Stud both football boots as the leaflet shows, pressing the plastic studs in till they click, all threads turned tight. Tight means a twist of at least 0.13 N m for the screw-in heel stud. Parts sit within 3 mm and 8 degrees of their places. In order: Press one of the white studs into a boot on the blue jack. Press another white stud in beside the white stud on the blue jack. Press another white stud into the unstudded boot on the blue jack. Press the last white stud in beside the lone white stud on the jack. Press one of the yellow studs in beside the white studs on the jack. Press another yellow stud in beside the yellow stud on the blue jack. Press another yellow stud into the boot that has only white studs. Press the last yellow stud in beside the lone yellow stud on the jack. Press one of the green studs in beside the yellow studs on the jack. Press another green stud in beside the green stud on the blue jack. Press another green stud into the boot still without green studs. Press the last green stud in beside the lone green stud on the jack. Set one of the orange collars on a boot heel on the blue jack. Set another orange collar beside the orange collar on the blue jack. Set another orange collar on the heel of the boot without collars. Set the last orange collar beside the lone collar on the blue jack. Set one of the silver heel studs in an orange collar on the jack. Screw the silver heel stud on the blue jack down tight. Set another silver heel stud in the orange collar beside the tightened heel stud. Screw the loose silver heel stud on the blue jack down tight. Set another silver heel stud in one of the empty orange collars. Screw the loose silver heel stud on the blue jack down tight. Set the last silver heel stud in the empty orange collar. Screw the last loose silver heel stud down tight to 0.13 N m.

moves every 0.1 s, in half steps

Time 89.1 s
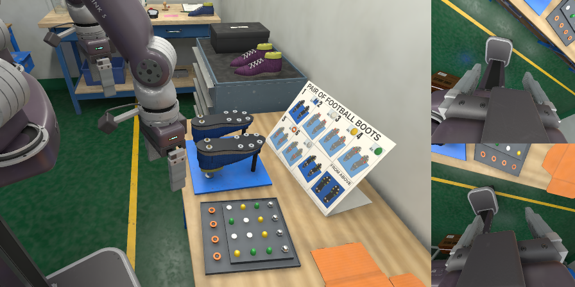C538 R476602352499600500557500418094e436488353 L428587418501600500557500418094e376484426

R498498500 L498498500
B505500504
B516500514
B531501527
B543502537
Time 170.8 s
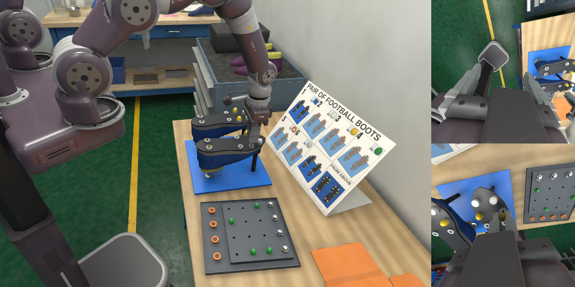C538 R533636426500600500519500402014e495522410 L428587496500600500599500485094e386484464

hold
hold
hold
hold
hold
hold
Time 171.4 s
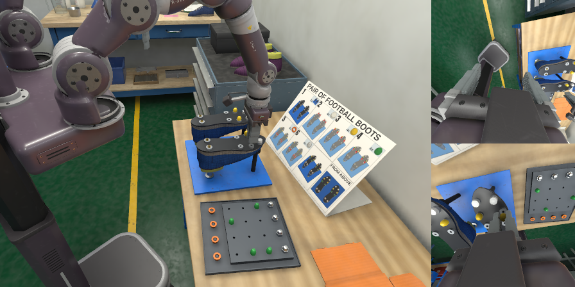C538 R533636426500600500519500402014e495522410 L428587496500600500599500485094e386484464

hold
hold
R498508500
R498518500
R498518500
R498512500
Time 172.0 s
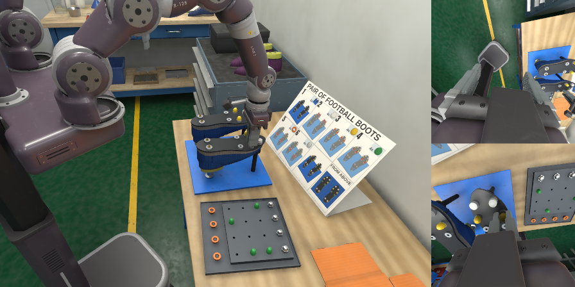C538 R533640426500600500519500402014e496524411 L428587496500600500599500485094e386484464

R498508500
R498506500
hold
hold
hold
R498508500
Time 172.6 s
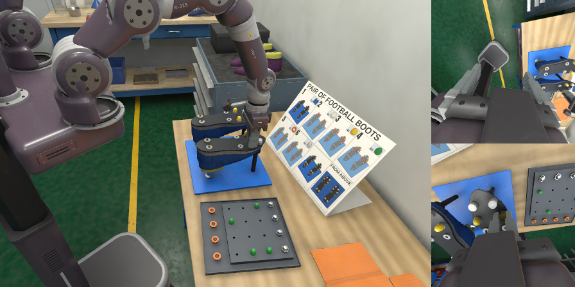C538 R533641426500600500519500402014e497525411 L428587496500600500599500485094e386484464

R498514500
R496520500
R498524500
R498526500
hold
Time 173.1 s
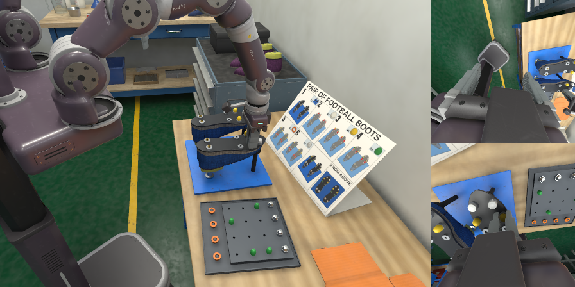C538 R533642426501600500519500402014e497527411 L427587496501600501599499485094e386484464

hold
R496508500
R496496500
R496494500
hold
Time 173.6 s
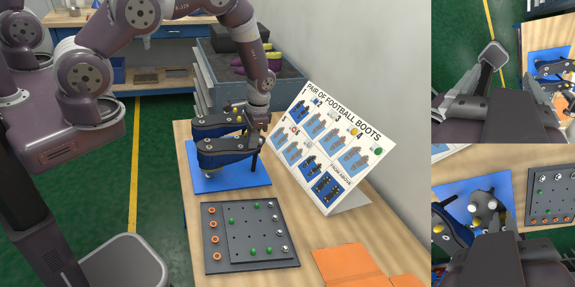C538 R533642426500600499519500402014e497526411 L428587496500600500599500485094e386484464

hold
hold
R496492500500500500515
hold
hold
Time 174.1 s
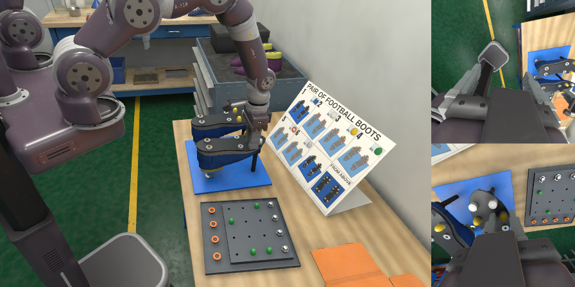C538 R533641426500600500519500402029e497525411 L428587496500600500599500485094e386484464

R496498500
R498498500
R498490500
R498478496
R500464482
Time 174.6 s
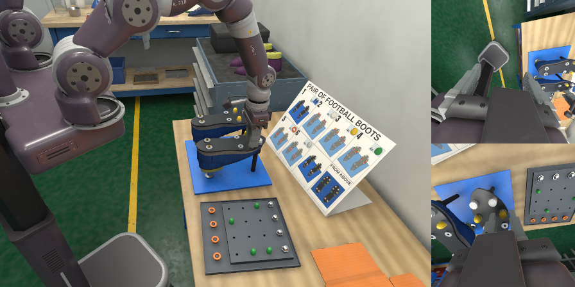C538 R533638425500600500519500402029e496524411 L428587496500600500599500485094e386484464

R504458462
R507476434
R509502414
R508536418
R509564433
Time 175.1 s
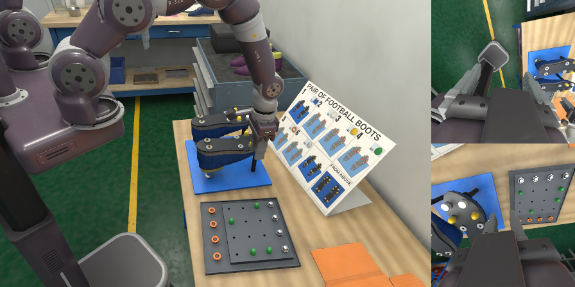C538 R535639407500600500519500402029e498521400 L428587496500600500599500485094e386484464

R508578445
R503584448
R503584452
R503582454
R502578464
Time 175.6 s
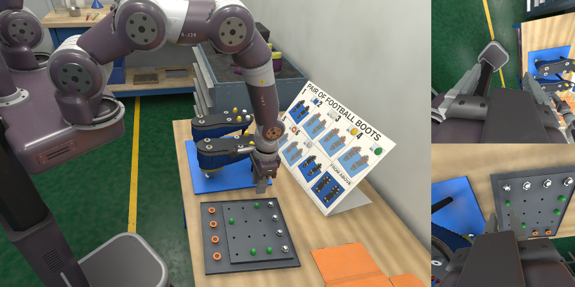C538 R537661394499600500519500402029e506539392 L428587496500600500599500485094e386484464

R500570478
R499552490
R498532498
R498514500
hold
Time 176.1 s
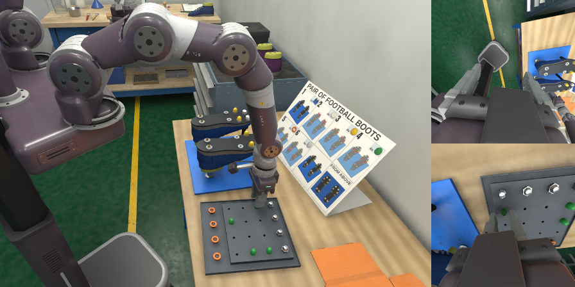C538 R537672392500600500519500402029e509550390 L428587496500600500599500485094e386484464

hold
hold
hold
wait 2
R498508500
R498520498
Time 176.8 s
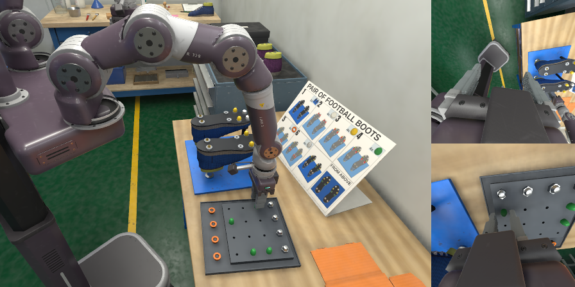C538 R537673392500600500519500402029e509551390 L428587496500600500599500485094e386484464

R498524498
R498522498
R498512500
R498502500
hold
hold
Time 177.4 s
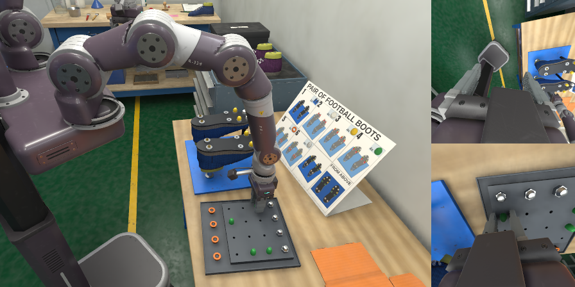C538 R537677392500600500519500402029e509555390 L428587496500600500599500485094e386484464

R498498500500500500471
hold
hold
hold
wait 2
R498484500
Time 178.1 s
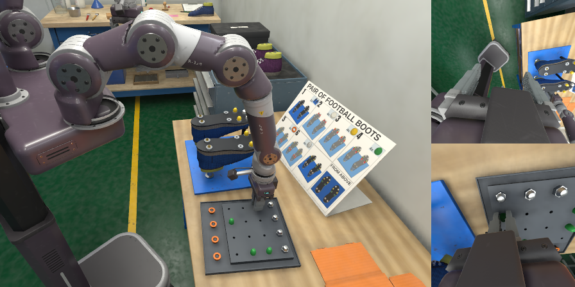C538 R537677392500600500519500402014e509556390 L428587496500600500599500485094e386484464

R498468502
R495442506
R493418511
R487406525
R484402541
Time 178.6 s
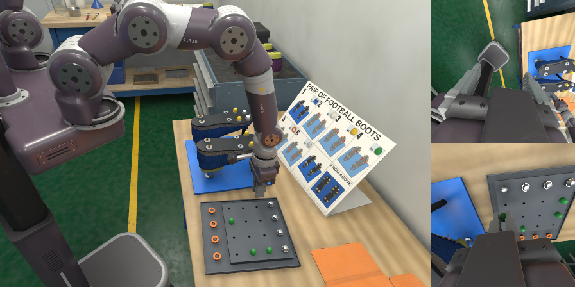C538 R536661395501600500519500402014e506540392 L428587496500600501599500485094e386484464

R483402547
R485402551
R480410558
R477418566
R473436582
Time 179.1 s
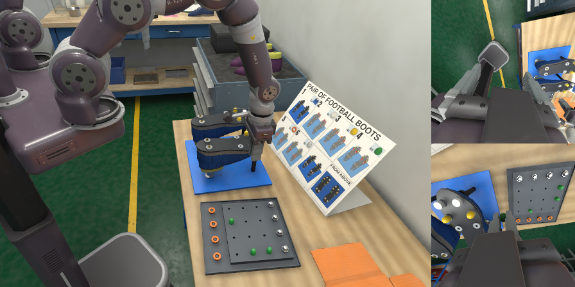C538 R532636409501600499519499402014e496519400 L428587496500600501599500485094e386484464

R470460593
R469478603502500500500
R467492607
R467500605
R465500605
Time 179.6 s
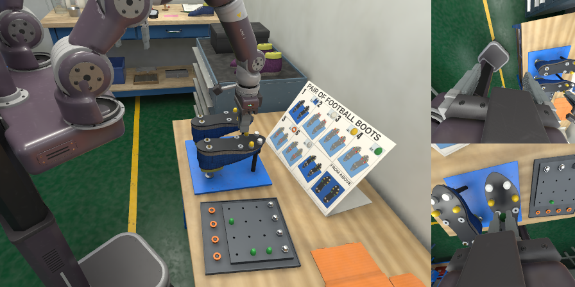C538 R525631436500600499519499402014e489517416 L428587496500600501599500485094e386484464

R465500605
R467500605
R467500605
R467500605
R470504597
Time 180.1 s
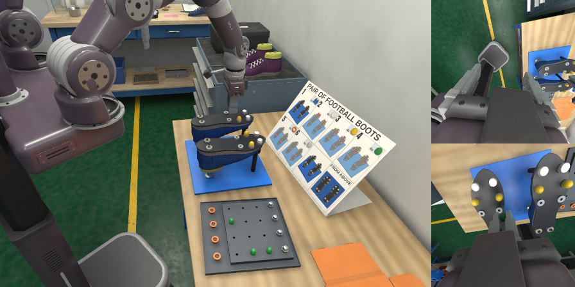C538 R518631461501600499519499402014e482523431 L428587496500600501599500485094e386484464

R473510586
R482518554
R492522521
R496516504
hold
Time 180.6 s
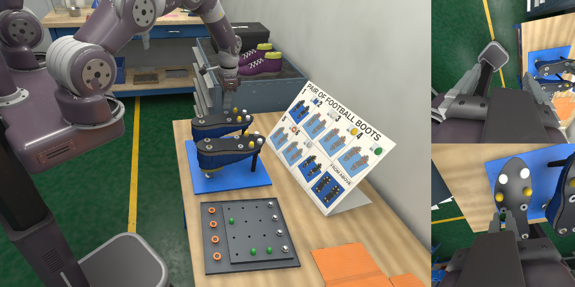C538 R514636477500600500519500402014e480530438 L428587496500600500599500485094e386484464

hold
hold
hold
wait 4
R500498498
hold
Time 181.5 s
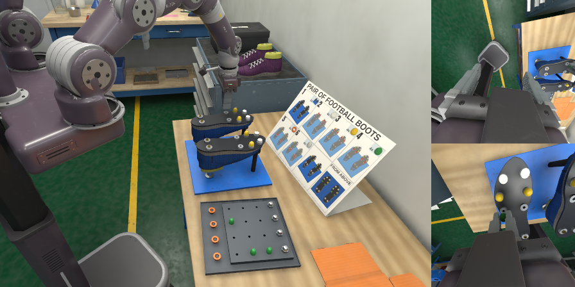C538 R514636477500600500519500402014e480530438 L428587496500600500599500485094e386484464

hold
R498498498
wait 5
R498510498
R498520498
R498518498
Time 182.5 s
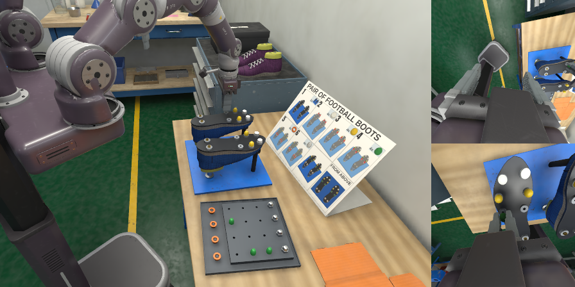C538 R514638476500600500519500402014e480532439 L428587496500600500599500485094e386484464

R498512498
R498510498
R498508498
hold
hold
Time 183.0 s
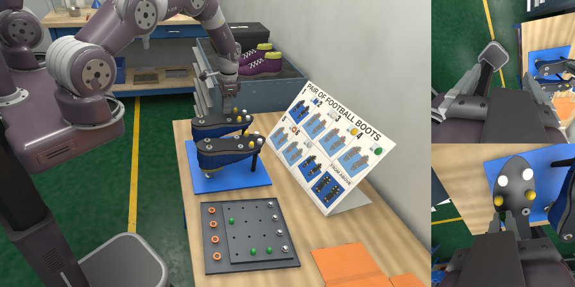C538 R514641476501600500519500402014e481534439 L428587496500600500599500485094e386484464

hold
R498508498
R498516498
R498522498
R498528498
hold
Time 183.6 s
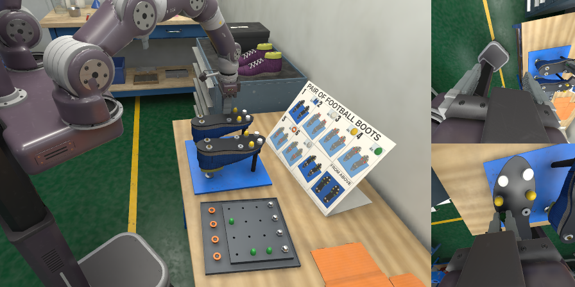C538 R514641476501600500519500402014e481535440 L427587496501600501599499485094e386484464

R498528498500500502500
hold
hold
R498510498
R498496498
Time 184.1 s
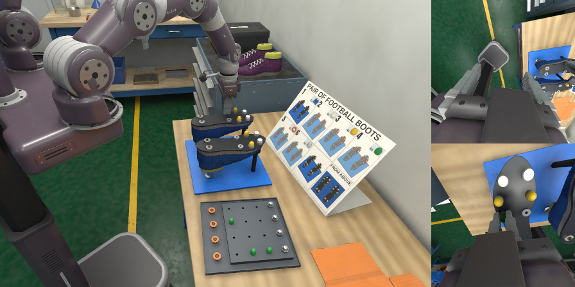C538 R514642476501600500519500402014e481535440 L427587496501600500599500485094e386484464

R496492498
hold
hold
hold
R498492498500500500515
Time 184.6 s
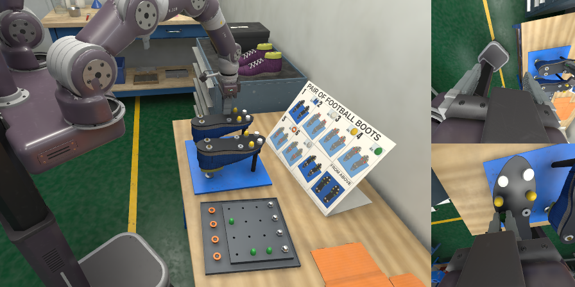C538 R514642476501600500519500402014e481534439 L428587496500600500599500485094e386484464

hold
hold
hold
R498498500
R498488500
